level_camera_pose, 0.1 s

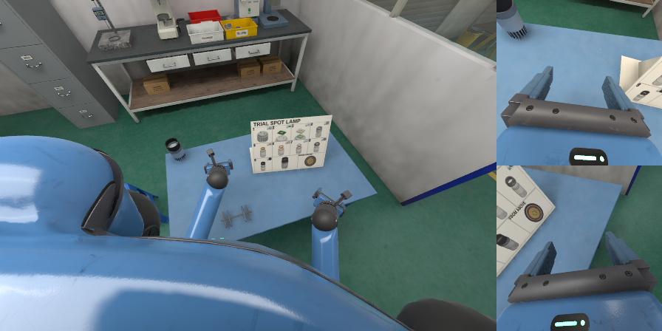R 356 689 259, 50 64 58, 75 0 -66, 94. L -142 686 433, -14 67 73, 98 0 19, 94. Base. Camera 849, 0 85 53, 100 0 0
R589672315550564558575500434094 L464671358486567573598500519094 B500500500

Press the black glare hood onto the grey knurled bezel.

L473672354492565576599500511094
